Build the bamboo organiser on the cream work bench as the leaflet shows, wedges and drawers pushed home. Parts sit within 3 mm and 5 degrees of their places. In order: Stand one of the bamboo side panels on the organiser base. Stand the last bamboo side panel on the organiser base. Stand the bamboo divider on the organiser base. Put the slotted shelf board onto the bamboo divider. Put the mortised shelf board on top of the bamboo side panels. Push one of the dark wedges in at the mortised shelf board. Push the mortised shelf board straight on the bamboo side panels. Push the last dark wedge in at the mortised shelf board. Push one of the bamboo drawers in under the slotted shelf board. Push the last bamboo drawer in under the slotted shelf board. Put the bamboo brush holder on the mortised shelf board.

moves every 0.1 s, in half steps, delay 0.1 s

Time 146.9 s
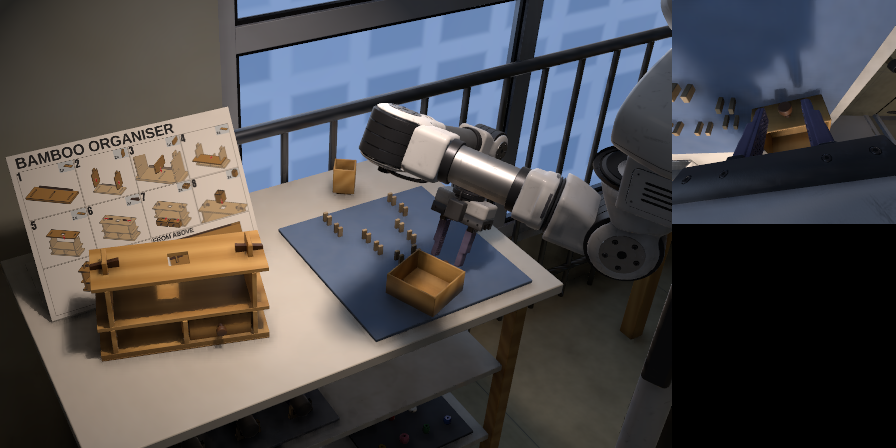C535 R560761591475592469578500437042e526666544

R492530490
R495516493
R499506498
hold
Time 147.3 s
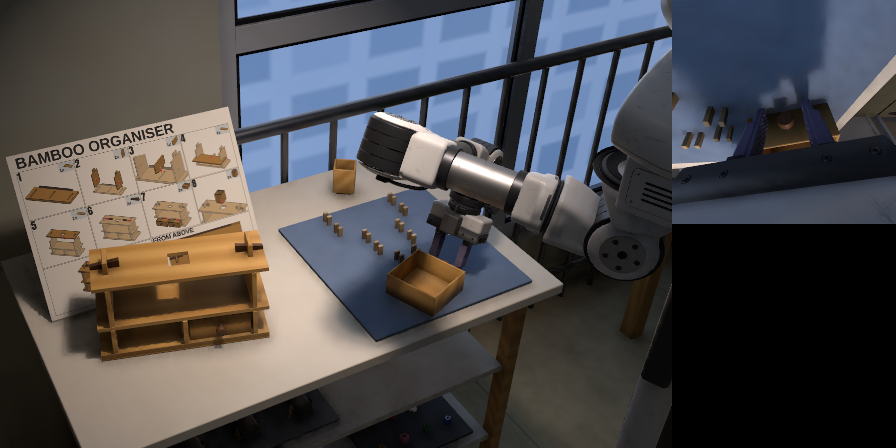C535 R559765589475592469578500437042e525669544

R500500500500500500460
R500500500500500500460
R500500500500500500460
R500500500500500500460
hold
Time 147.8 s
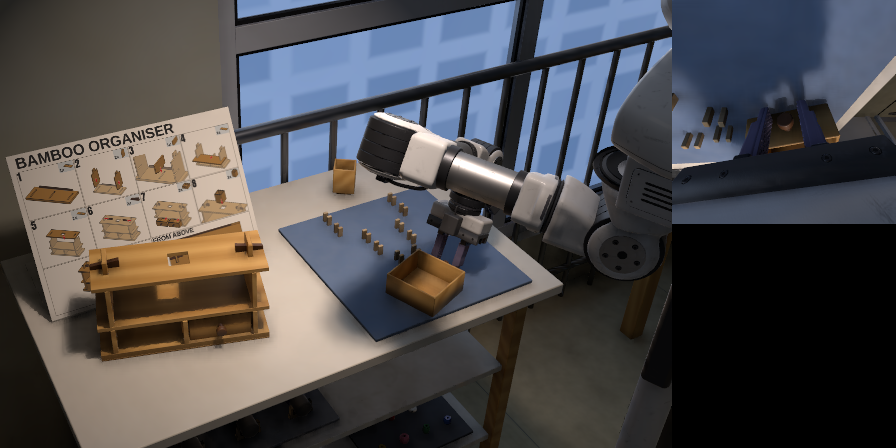C535 R559765589475592469578500437018e525669544

hold
hold
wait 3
R500482500503496501500
R497464497505490502500
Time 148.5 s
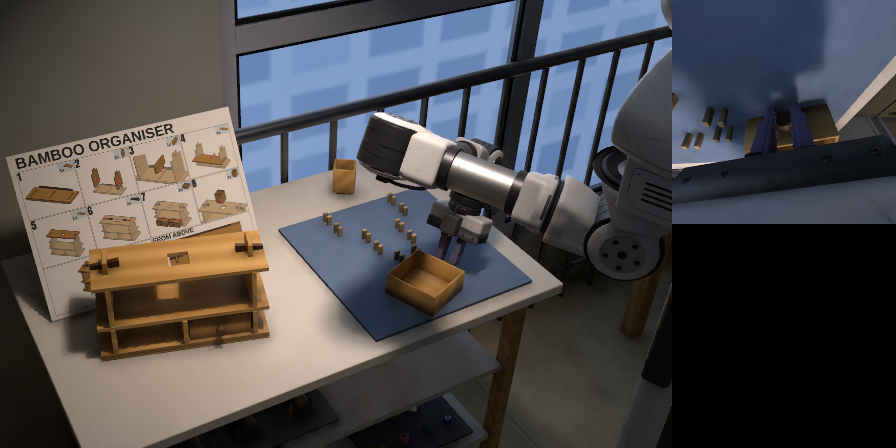C535 R559764590475592470578501438016e525668543

R489456489508480505500
R482456481512470508500
R475462473514466510500
R471470468514466510500
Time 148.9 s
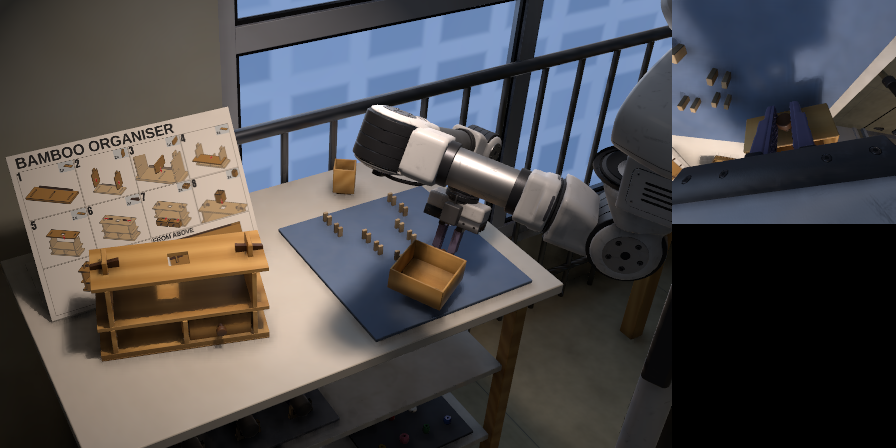C535 R556755586476593473589510455016e523660534

R468474465514466510500
R465478464514466508500
R465482464515466507500
R465484464514466508500e492488433
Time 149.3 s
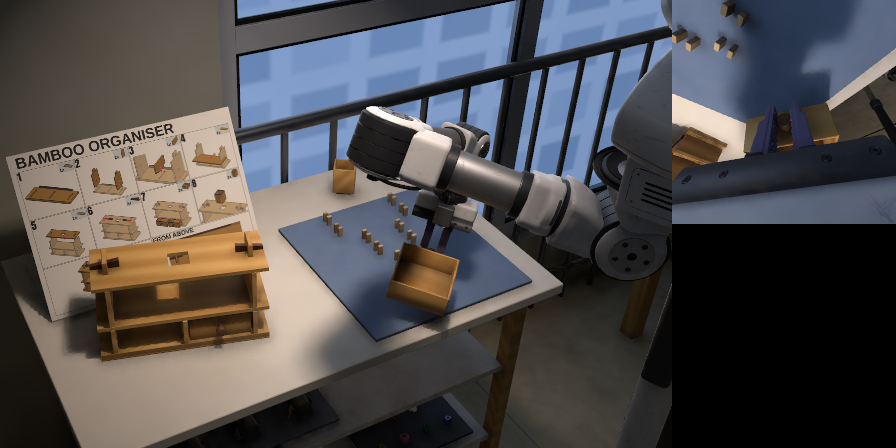C535 R548750578477595478596519481016e520655520

R464486462514466508500
R464488462513466506500
R462488463515466505500
R462490463515466505500
